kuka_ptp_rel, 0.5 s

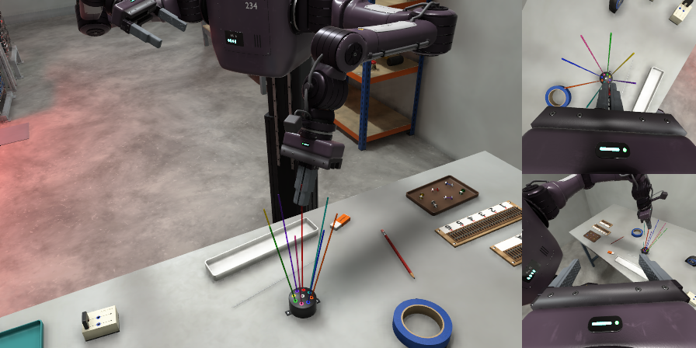R joints 82 53 -46 114 -68 45 -106, 393 -34 498, -18 86 -48, 98 20 -2, 110. L joints 93 74 -86 98 -73 -7 101, 561 394 268, 43 -3 -90, -19 -98 -6, 2. Torso joints 834. Camera 1180 725 793, -69 -47 -55, -52 85 -7

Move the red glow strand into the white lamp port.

R: PTP_REL {A1 -0.03, A2 0.13, A3 0.31, A4 0.41, A5 0.09, A6 0.00, A7 0.40}
L: PTP_REL {A1 5.14, A2 -9.38, A3 -6.44, A4 -16.49, A5 -2.96, A6 7.19, A7 -4.81}
L: GRIP(0.0)
